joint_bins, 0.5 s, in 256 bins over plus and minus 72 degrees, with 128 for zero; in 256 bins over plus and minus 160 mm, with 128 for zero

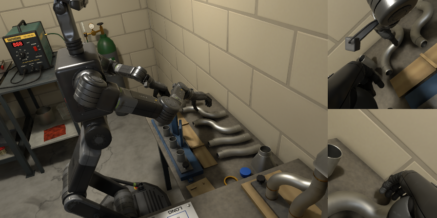R joints 55 -2 -82 60 8 -56 73, 571 96 65, 20 3 -98, 97 14 20, 53, tips 15 13 124, 21 81 125, 4 81 125, -13 82 122, -27 84 109. L joints 26 52 -56 131 17 -78 62, 362 185 126, 0 0 -100, -100 7 0, 26, tips 15 -18 124, 15 -75 125, 6 -43 75, -10 -40 66, -21 -39 60. Torso joints 368. Base. Camera 69 -1062 876, 19 82 -53, 94 -31 -13

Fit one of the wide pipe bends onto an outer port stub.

128 128 128 129 128 128 128 141 128 128 128 128 128 128 128 128 128 128 128 128 128 128 128 128 128 128 128 128 128 128 69 128 128 128 128 128 128 128 128 128 128 128 128 128 128 128 128 128 128 128
